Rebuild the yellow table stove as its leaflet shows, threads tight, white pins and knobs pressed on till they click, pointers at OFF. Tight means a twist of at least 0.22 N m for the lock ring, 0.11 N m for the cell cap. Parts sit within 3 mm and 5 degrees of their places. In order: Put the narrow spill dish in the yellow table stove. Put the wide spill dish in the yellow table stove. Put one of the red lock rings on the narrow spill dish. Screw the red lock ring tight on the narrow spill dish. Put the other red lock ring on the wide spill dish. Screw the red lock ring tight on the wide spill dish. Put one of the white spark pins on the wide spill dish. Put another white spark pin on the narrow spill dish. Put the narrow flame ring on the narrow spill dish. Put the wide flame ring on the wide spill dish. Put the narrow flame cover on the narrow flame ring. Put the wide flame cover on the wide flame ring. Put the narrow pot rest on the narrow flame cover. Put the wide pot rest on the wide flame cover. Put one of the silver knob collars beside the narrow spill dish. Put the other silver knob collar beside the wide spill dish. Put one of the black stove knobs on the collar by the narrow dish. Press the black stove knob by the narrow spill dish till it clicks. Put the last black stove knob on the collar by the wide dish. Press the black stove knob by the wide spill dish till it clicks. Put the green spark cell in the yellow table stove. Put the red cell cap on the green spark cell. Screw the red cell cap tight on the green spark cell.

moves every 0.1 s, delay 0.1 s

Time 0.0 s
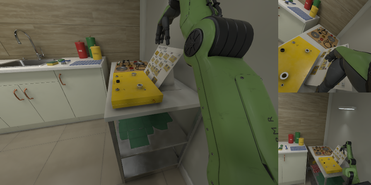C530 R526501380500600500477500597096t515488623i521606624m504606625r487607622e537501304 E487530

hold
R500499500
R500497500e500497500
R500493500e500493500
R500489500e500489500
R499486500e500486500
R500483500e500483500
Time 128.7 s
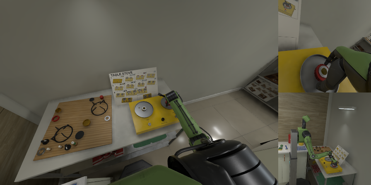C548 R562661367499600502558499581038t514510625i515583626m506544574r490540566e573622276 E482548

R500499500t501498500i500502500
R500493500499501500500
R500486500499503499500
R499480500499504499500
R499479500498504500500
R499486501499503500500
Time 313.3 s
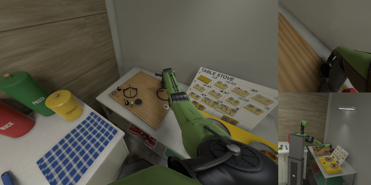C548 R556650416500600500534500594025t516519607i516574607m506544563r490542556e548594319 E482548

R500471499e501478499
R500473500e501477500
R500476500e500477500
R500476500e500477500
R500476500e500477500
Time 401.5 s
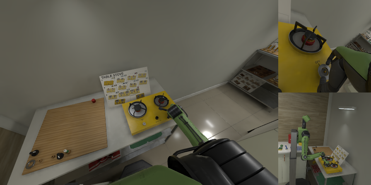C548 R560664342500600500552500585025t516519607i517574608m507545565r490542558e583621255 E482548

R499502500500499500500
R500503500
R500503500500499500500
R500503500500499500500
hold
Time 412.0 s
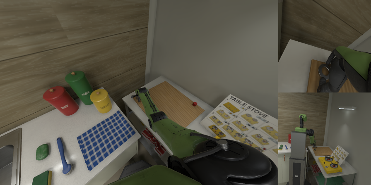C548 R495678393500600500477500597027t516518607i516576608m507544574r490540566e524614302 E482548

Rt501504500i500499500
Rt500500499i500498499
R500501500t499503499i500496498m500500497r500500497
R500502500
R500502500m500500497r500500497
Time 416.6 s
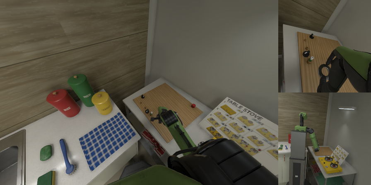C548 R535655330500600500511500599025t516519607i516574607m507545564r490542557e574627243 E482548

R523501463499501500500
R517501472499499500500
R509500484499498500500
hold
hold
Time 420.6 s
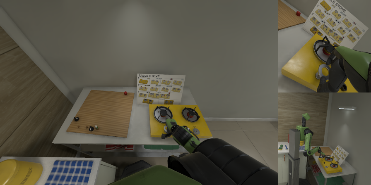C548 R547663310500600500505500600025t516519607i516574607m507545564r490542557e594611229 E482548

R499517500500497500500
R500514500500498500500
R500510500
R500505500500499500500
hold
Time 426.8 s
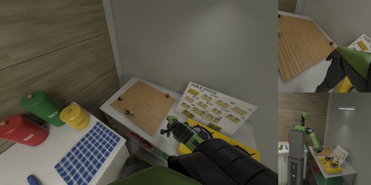C548 R547652311500600500517500599071t515488623i515604624m507544574r490540566e595610235 E482548

B500500536
R501500499 B500500524
B500500511
R501500499
hold
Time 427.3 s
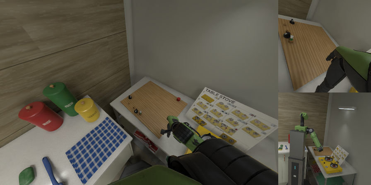C548 R547652310500600500517500599071t515488623i515604624m507544574r490540566e596610233 E482548

hold
hold
R492500507500499500500t500503501i500497501
R483500514500498500500t500511501i500488501
R474500522500496500500t500511501i500488501
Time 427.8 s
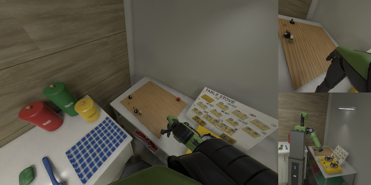C548 R546652311500600501517500599071t515488623i515603624m507544574r490540566e594611233 E482548

R468500527500493500500t500512501i500489500
R463500532500490500500t500511500i500490500
R460500535500488500500t500512500i500489500
R458500536500486500500t500511500i500490500
R457500536500486500500t500509500i500496500
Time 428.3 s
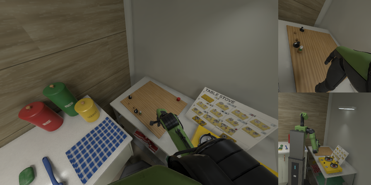C548 R530652325499600500503500600043t515506625i515584626m507544574r490540566e566630242 E482548

R458500535500486500500t500503500i500497500
R458499535500486500500t500502500
R458500536500487500500i500496500
R459500535501487500500t501511499i501487498m500500498r500501498
R460503534501488500500t500501500i500500499m499500500r500501500
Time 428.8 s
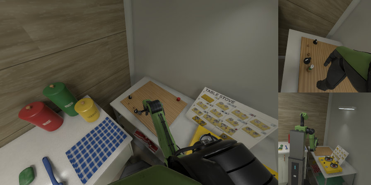C548 R508652344500600499478501598032t515514625i515578626m507544574r490540566e539634259 E482548

R463507531501490500500i500504500
R471517524500493501500m500500501r500500501
R481525515500496501500
R491529506
R498527501
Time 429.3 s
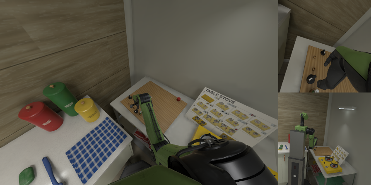C548 R492658358500600499463501593031t515515625i515578625m506544574r490541566e526631271 E482548

R501523499
R501517500
R500510500
hold
hold
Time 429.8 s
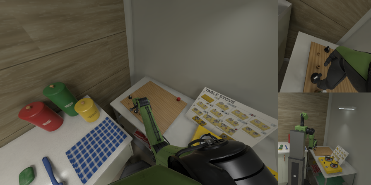C548 R491669358500600499463500593031t515515625i515579625m506544574r490541566e526631269 E482548

R500499500
R500501500
R501508498
R501517497
R502521497500500500500
R501520498
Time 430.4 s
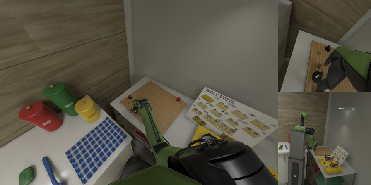C548 R491671358500600500463500593031t515515625i515579625m506544574r490541566e527632268 E482548

R501517499
R500514499
R499511500
R499509500
R500505500
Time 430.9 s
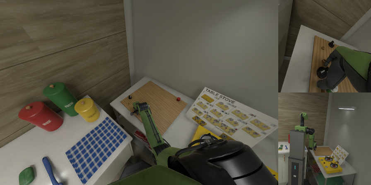C548 R491681357500600500463500593031t515515625i515579625m506544574r490541566e527632267 E482548

hold
R500500500
hold
Rt500506500i500496500
Rt500507500i500495500
Rt500507500
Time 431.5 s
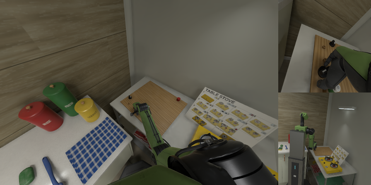C548 R491682357500600500463500593028t515517625i515577625m506544574r490541566e527632267 E482548

Rt500505500i500495500
Rt500505500i500495500
Rt500504500i500495500
Rt500505500i500495500
Rt500503499i500496499
Rt501508498i501492498m500500498r500500498
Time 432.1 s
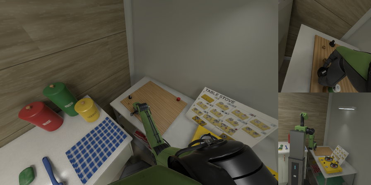C548 R491682357500600500463500593018t515524625i515571626m506544574r490541566e527632267 E482548

Rt501513497i502487497m500500497r500500497
R500499500t501513496m500500497
R500492500t501514497i501487497m500500497r500500497
R500483500m500500497r500500497
R500474500500499500500t501513497m500500497
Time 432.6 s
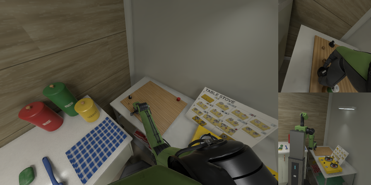C548 R491680357500600500463500593016t515526624i515570625m506544570r490541562e527632267 E482548

R500468500m500500497r500500497
R500461500
R503456500500500500500m500500497r500501497
R514455497500504500500
R528460493500509500500m500500497r500501498
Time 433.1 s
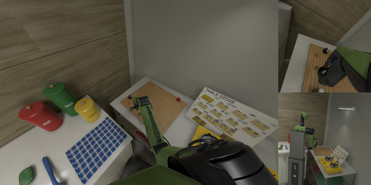C548 R492661357500600500463500593016t515526624i515570625m507544566r490541558e526632268 E482548

R541474489500514500500
R550488487499517500500t500513497m500501498r500501499
R553497487499519500500
R551500488500519500500
R549501488500519500500
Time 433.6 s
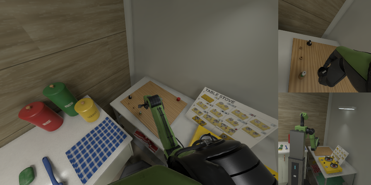C548 R514651351500600500490500600017t515526624i515570625m507545563r490543556e542633266 E482548

R547500488500519499500
R545499489499519499500
R543499490499519500500
R541500491500519500500
R539500491500519500500
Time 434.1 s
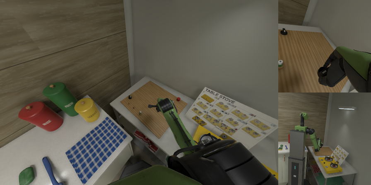C548 R537651346500600500524500597017t515526624i515570625m507545563r490543556e565629261 E482548

R537500491500519500500
R535499491500520499500
R531499492499519499500
R529499493500519500500
R526500494500519500500
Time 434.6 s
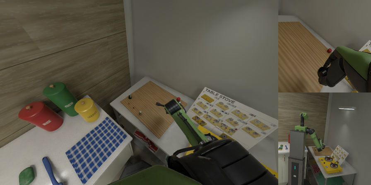C548 R555651341500600500555500583017t515526624i515570625m507545563r490543556e580622260 E482548

R524500494500519500500
R522499494500519500500
R520499495499518499500
R512499497499512499500
hold
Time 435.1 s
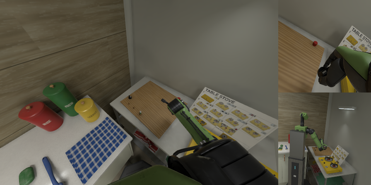C548 R566652338500600500579500561017t515526624i515570625m507545563r490543556e586619261 E482548

hold
hold
B500500498
R500500500 B500500492
B500500482
B500500471
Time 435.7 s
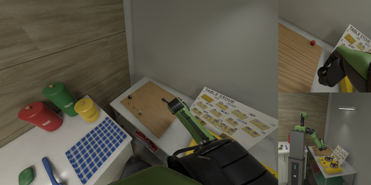C548 R567651338500600500580500559017t515526624i515570625m507545563r490543556e586618261 E482548

R501500499 B500500461
B500500452
B500500444
B500500437
R500500499 B500500430
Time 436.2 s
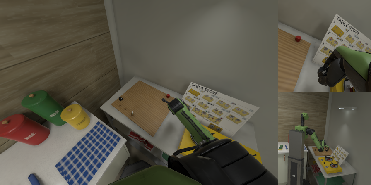C548 R567651338501600500580500560017t515526624i515570625m507545563r490543556e586618261 E482548

B500500425
B500500421
B500500418
B500500415
B500500414
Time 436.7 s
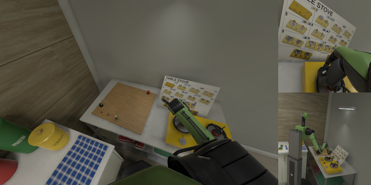C548 R567652338501600500580500560017t515526624i515570625m507545563r490543556e586618261 E482548

B500500415
B500500416
B500500419
B500500423
B500500429
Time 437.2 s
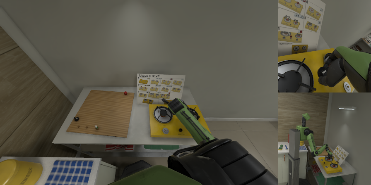C548 R567652338500600500580500560017t515526624i515570625m507545563r490543556e586618261 E482548

B500500435
B500500442
B500500450
B500500458
B500500468
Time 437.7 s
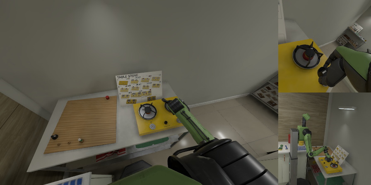C548 R567652338500600500580500560017t515526624i515570625m507545563r490543556e586618261 E482548

R499500501 B500500478
B500500488
R499499501
hold
hold
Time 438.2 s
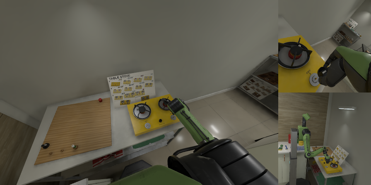C548 R567652338500600500580500560017t515526624i515570625m507545563r490543556e586618261 E482548

hold
R501509498500497500500
R502519497500494500500
R502523497500492500500
R502520498500491500500
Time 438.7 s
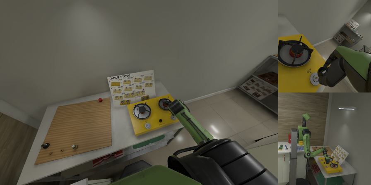C548 R567655338500600500578500563017t515526624i515570625m507545563r490543556e587618259 E482548

R500517499500491500500
R500515500501492500500
R500512500501494500500
R500509499500495500500
R500505499500497500500
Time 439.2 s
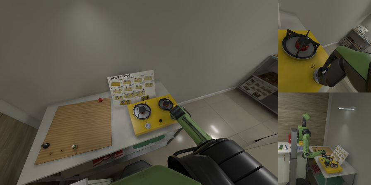C548 R568664337500600500568500573017t515526624i515570625m507545563r490543556e589618254 E482548

hold
hold
hold
R499501501
hold
R499502501500499500500
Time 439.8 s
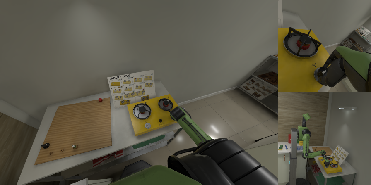C548 R568665337500600500566500575017t515526624i515570625m507545563r490543556e589618253 E482548

R500503500500498500500
R500504499500498500500
R500503499500498500500
R500502500
hold
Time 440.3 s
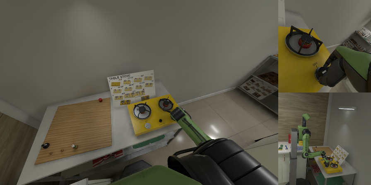C548 R568667337500600500564500577017t514526624i515570625m507545563r490543556e589618253 E482548

hold
hold
R499501500t501506499i501493499
Rt501500500i500499500
Rt500498500i500501500
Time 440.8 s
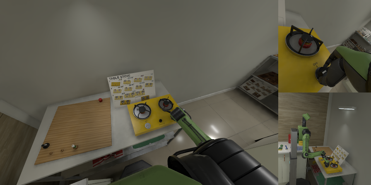C548 R568667337500600500564500577017t514526624i515571625m507545563r490543556e588618253 E482548

Rt500497500i500503500
Rt500496500i500504500
Rt500491500i500508500m500499503r500499502
Ri500506500m500499507r500499505
Rm500498507r500497506
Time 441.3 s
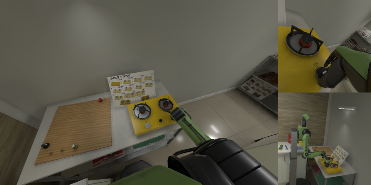C548 R568667337500600500564500577027t514519625i515577626m507544564r490542557e588618252 E482548

Rt501497500m500499507r500498506
Rm500500505r500499505
R499499500500499500500
R494494501500498500500
R490489501500497500500r500500501
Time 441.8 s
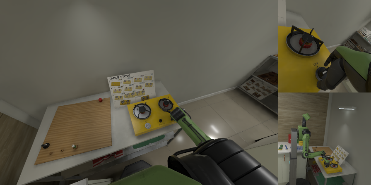C548 R568667337500600500563500577032t515514625i515579625m507543573r490540565e588618252 E482548

R491491496500497500500
R496496491500498500500
R503500490500501500500
R507500494500505500500
R508500494500506500500
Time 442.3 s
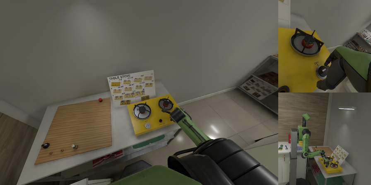C548 R566664335500600500562500579032t515514625i515579625m507544574r490540566e589617251 E482548

R506500493500505500500
R504500490
R502500488
R501500491
R500500494500499500500
